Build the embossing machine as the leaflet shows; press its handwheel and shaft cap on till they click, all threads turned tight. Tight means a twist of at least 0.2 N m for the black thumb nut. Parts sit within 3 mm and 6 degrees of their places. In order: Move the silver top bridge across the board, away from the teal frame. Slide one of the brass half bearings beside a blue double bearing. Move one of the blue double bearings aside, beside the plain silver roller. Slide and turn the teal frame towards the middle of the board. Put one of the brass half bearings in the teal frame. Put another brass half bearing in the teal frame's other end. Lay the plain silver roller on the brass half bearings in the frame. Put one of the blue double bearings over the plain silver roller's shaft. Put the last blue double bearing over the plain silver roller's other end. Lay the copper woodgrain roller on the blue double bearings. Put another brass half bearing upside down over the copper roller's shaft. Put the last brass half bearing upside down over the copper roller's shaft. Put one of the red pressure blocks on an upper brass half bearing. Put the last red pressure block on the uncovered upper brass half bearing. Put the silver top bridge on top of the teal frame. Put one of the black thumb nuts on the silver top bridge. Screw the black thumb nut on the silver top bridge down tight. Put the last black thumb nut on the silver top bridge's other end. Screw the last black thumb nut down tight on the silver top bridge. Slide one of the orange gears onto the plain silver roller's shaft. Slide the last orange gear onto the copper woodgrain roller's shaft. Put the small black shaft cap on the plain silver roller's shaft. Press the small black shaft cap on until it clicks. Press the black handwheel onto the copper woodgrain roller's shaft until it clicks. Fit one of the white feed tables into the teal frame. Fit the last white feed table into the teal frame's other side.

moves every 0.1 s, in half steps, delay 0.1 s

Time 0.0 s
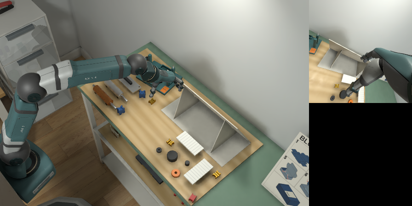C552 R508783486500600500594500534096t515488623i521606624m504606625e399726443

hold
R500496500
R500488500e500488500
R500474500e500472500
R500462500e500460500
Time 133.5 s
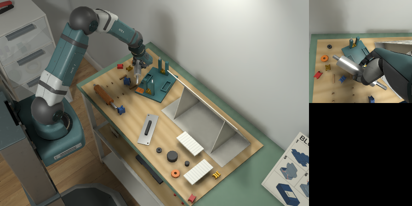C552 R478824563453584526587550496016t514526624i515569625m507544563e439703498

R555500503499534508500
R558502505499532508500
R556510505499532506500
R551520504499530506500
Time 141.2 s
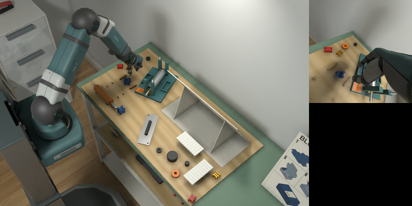C552 R469842569486599496563512576018t515523624i515570625m506543574e438711507

R466514506499468484500
R466514506501468482500
R466514506501468482500
R468514503499470482500
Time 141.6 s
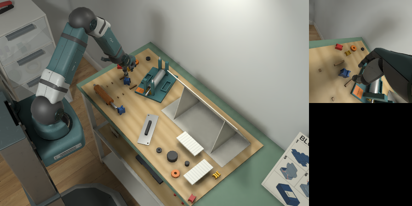C552 R463845570500600495544505589018t515523624i515570625m506543574e435712510

R470512505499470482500
R474510504501476484500
R478508504502482488500
R486506502501490494500
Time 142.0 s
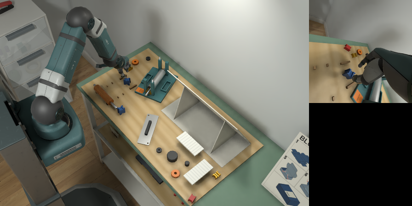C552 R458847571514599496526500596018t515523624i515570625m506543574e432714512

R496504499500496498500
R500500500
hold
hold
hold
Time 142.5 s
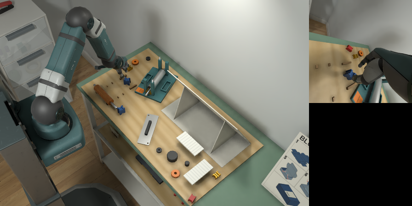C552 R457848571516599497523500597018t515523624i515570625m506543574e431714513

R502514500
R502530498
R504538499
R504538499
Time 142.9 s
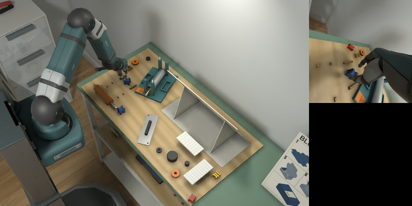C552 R457852571516599496523500597018t515523624i515570625m506543574e432716514

R504534499500500500500
R502526498
R502514500
hold
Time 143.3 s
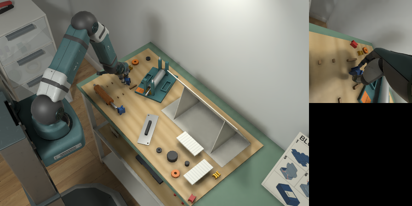C552 R458858571516599496523500597018t515523624i515570625m506543574e434722517

hold
Rt501506500i500495500
hold
Rt500505500i500495500
Rt500504500i500495500
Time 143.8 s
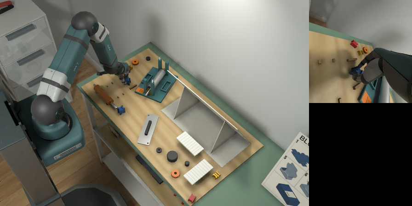C552 R458858571516599496523500597012t515528624i515566625m506543574e434723517

Rt500504500i500495500
Rt500501500i500495500
Rt500505498i500495498
Rt501511496i502490496m500500497
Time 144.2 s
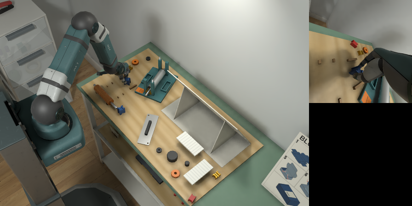C552 R458858571516599496523500597008t515530625i515563626m506543574e434723517

Rt501517495i502486495
Rt501515495m500500497
Rm500500497
Rt501514496m500500497
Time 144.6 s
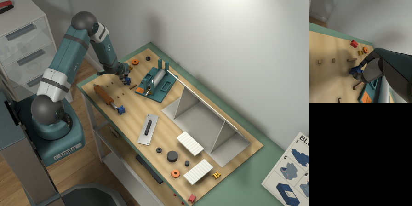C552 R458858571516599496523500597006t515531624i515562625m507544571e434723517

Rm500500497
R500498500
R502486500m500500497
R504470499
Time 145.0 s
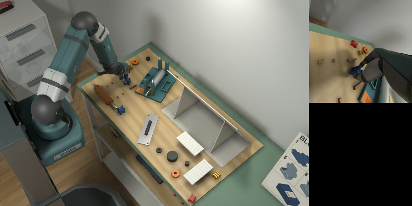C552 R458858571516599496523500597006t515532624i515562625m507544568e434723517

R509450503500502500500m500500497
R515436504
R526420508500504500500
R534412509500506500500m500501498
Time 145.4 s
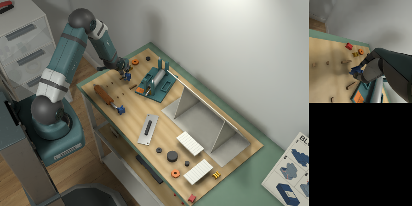C552 R460849572516599496524500597006t515532624i515562625m507544564e433715513

R538404510500508502500
R540404512500508502500
R547412514500508500500
R558424517500508500500
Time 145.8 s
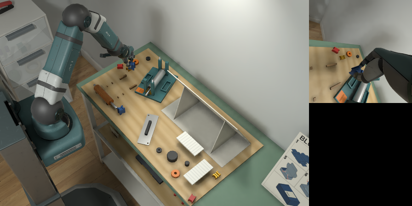C552 R467829574515599496529500596007t515532624i515562625m507545562e431704504

R570444519500510500500
R581464523500512502500
R591488525500514502500
R598506528500514502500
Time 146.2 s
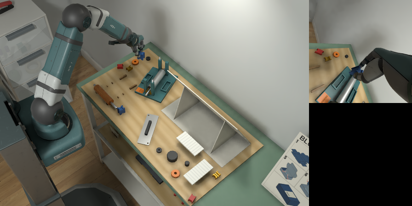C552 R481817578514599495536500593007t515532624i515562625m507545562e434702500

R596520527500512500500
R587526524502510500500
R568528517502508500500
R549526512502506500500
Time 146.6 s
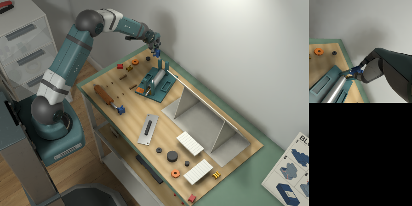C552 R500820583512599493545501590007t515532624i515562625m507545562e443712504

R525520506
R512514502
hold
hold
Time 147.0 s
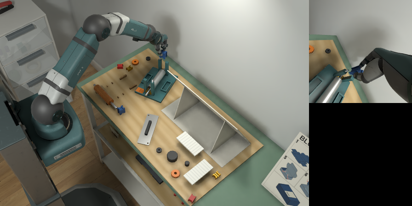C552 R507824585512599493547500588007t515532624i515562625m507545562e447718507

hold
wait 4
R500504498502500500500
R497510496504500497500
R497516496504500497500
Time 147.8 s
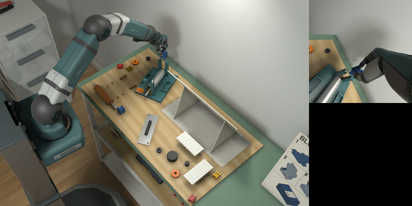C552 R507825585512599494547500588007t515532624i515562625m507545562e447718507

R499518496504500497500
R500520498
R500518500
R500510500
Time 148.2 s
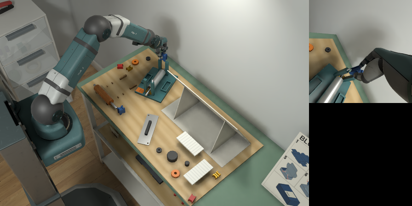C552 R507829585514599496547497588007t515532624i515562625m507545562e447720507

R500504500
R500504500i503485495
hold
R500502500
